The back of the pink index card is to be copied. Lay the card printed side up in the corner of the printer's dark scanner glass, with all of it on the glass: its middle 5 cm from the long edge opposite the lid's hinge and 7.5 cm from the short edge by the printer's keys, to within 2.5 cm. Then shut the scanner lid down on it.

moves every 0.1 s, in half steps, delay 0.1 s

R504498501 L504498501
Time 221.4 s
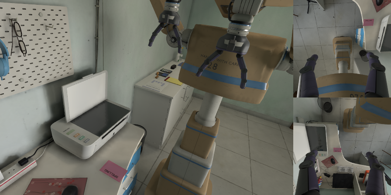C529 R528538442500600500589500454126t500426646i500574647e507473495 L573547382500600500411500546126t500575646i500426647e632477399

R504502501e505500503 L504502501
R504512501e514506511 L504512503e500514502
R504524503e521516516 L504526503e501526504
R505536503e522528515 L506538501e502536502
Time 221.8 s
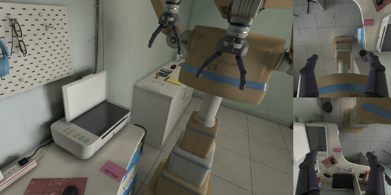C529 R528541442500600500589500454126t500426646i500574647e508473496 L573550382500600500411500546126t500575646i500426647e632478399

R504546501e516534511 L506548501e500542498
R504550501e511538508 L504550501e499544496
R504544501e509538506 L502544500e498542498
R504538501e509536506 L504538501e500540500
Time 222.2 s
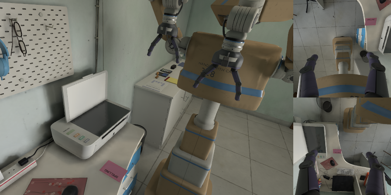C529 R528551442500600500589500454126t500426646i500574647e512480499 L573560382500600500411500546126t500575646i500426647e633486399

R504536501e509536504 L505536503e500540502
R504536503e509538504 L504536503e500540502
R504536501e509538504 L504538501e498542502
R504540501e508538502 L504540501e498544500
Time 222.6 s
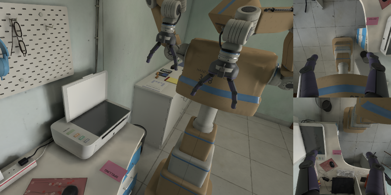C529 R528560442500600500589500454126t500426646i500574647e514488500 L573569382500600500411500546126t500575646i500426647e633494399

R504540501e504540501 L504538501e498542500
R504536501e502540500 L504536501e500540502
R504538501e500542498 L504538501e500540502
R504534503e502540498 L504536501e499540504
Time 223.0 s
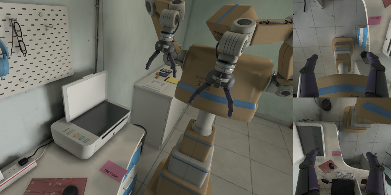C529 R528569442500600500589500454126t500426646i500574647e515497501 L573578382500600500411500546126t500575646i500426647e633503399

R504524503e508536502 L504524501e500536508
R504510501e508520500 L504510503e499522506
R504500501
hold
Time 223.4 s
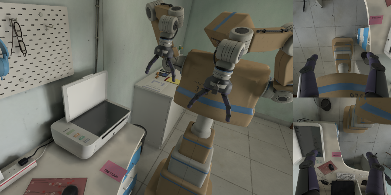C529 R528573442500600500589500454126t500426646i500574647e516504501 L573582382500600500411500546126t500575646i500426647e634510400

hold
hold
hold
hold
L504498501
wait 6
R491518506495508493500t500503500i500497500e462524507
